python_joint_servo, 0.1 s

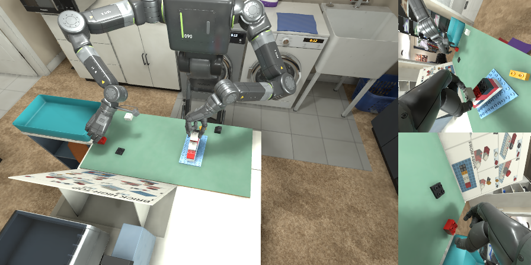R joints 95 49 -124 101 33 -70 64, 520 -367 64, 0 -59 -81, 100 0 0, 31, tips 15 15 125, 15 78 125, 7 43 74, -10 41 66, -21 39 59. L joints 45 34 -49 109 59 -65 -45, 476 59 112, 49 -1 -87, 1 100 0, 15, tips 15 -26 124, 15 -67 125, 7 -45 63, -10 -43 56, -22 -41 51. Torso joints 380. Base. Camera 930 170 781, -57 -11 -81, -18 98 -1
right.servo_j([1.655, 0.847, -2.173, 1.762, 0.579, -1.230, 1.119])
right.gripper.move(0.031)
right.move_thumb(0.015, 0.015, 0.125)
right.move_index(0.015, 0.078, 0.125)
right.move_middle(0.007, 0.043, 0.074)
right.move_ring(-0.010, 0.041, 0.066)
right.move_little(-0.021, 0.039, 0.059)
left.servo_j([0.787, 0.590, -0.848, 1.907, 1.038, -1.134, -0.784])
left.gripper.move(0.015)
left.move_thumb(0.015, -0.026, 0.124)
left.move_index(0.015, -0.067, 0.125)
left.move_middle(0.007, -0.045, 0.063)
left.move_ring(-0.010, -0.043, 0.056)
left.move_little(-0.022, -0.041, 0.051)
torso.move(0.380)
base.move(0.000, 0.000, 0.000)

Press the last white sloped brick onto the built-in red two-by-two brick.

right.move_middle(0.007, 0.044, 0.073)
left.servo_j([0.782, 0.581, -0.858, 1.912, 1.034, -1.132, -0.788])
left.gripper.move(0.000)
left.move_thumb(0.016, -0.041, 0.120)
left.move_index(0.018, -0.051, 0.121)
left.move_ring(-0.010, -0.044, 0.056)
left.move_little(-0.021, -0.041, 0.051)
